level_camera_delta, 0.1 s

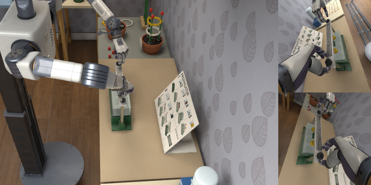R -9 1240 1199, 1 100 0, 33 -1 94, 39, tips 15 20 125, 24 74 126, 6 74 125, -10 40 66, -21 39 59. L -47 1241 1511, -1 100 0, -48 0 88, 39, tips 15 -20 125, 23 -74 126, 6 -74 126, -10 -40 66, -22 -39 60. Camera 2295, 5 71 70, 100 -7 0

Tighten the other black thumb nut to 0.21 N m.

R499500498500489501501t500500500i500500500m500500500l500500500 L500499499501489500501t500500500i501500500m500499500r500500500l500500500
